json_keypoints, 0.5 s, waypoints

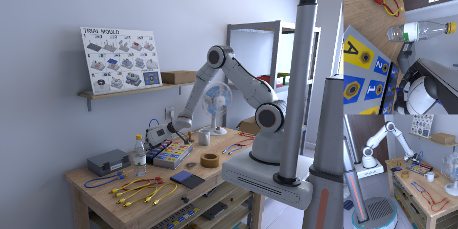R 759 39 63, 69 -20 -69, 25 97 -3, 0, tips 24 52 155, 26 81 157, 9 64 89, -14 61 80, -31 59 72. Base. Camera -303 1004 641, 66 -71 -25, -74 -68 0
{"arm": {"points": [675.4, 63.0, 145.7, 756.3, 29.7, 62.9, 761.2, 49.1, 62.3], "thumb": [23.8, 51.7, 155.0], "index": [25.6, 80.5, 157.2], "middle": [8.9, 64.1, 88.7], "ring": [-14.3, 61.1, 79.5], "little": [-31.4, 59.5, 72.3]}, "base": [0.0, 0.0, 0.000]}

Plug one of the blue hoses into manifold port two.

{"arm": {"points": [672.5, 63.9, 143.5, 752.8, 30.6, 60.1, 757.7, 50.0, 59.5], "thumb": [28.8, 83.7, 136.0], "index": [32.7, 50.5, 136.2], "middle": [8.9, 64.1, 88.8], "ring": [-14.5, 61.1, 79.3], "little": [-30.8, 58.9, 72.2]}, "base": [-0.1, 0.0, 0.000]}
